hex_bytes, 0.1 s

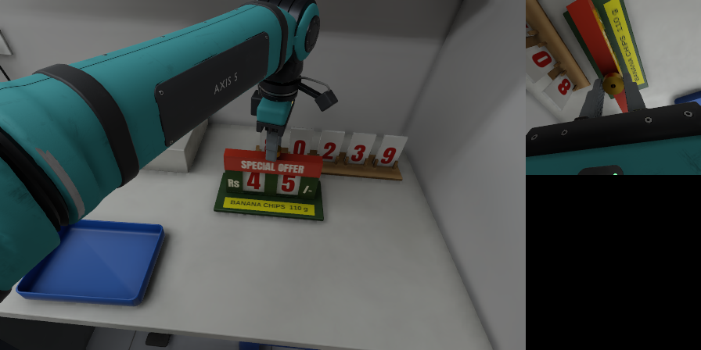R 36 353 448, 0 100 0, -25 0 -97, 29. Camera 497, 3 69 72, 100 -4 0

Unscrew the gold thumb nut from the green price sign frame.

8048037FF7FD7FE55AD2B
